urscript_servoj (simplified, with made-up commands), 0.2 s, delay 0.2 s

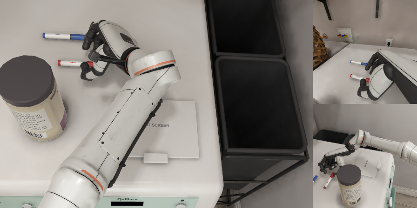R joints 24 56 46 36 72 -57, 862 -115 40, 3 61 -80, 100 6 7, 22, tips 24 36 155, 24 97 157, 9 62 106, -14 57 94, -30 55 85. Torso joints 502. Camera 368 -253 779, 45 -7 -89, 4 -99 10
servoj([0.4177, 0.9852, 0.8078, 0.6199, 1.2612, -0.9946])
rq_move(215)
set_thumb([0.024, 0.036, 0.155])
set_index([0.024, 0.097, 0.157])
set_middle([0.009, 0.062, 0.106])
set_ring([-0.014, 0.057, 0.094])
set_little([-0.030, 0.055, 0.085])
set_torso([0.502])

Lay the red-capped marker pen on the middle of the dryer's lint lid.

servoj([0.4123, 1.0089, 0.8278, 0.6518, 1.2264, -1.0212])
rq_move(231)
set_thumb([0.024, 0.039, 0.154])
set_index([0.024, 0.092, 0.156])
set_middle([0.009, 0.063, 0.106])
set_ring([-0.014, 0.057, 0.093])
set_little([-0.030, 0.055, 0.084])
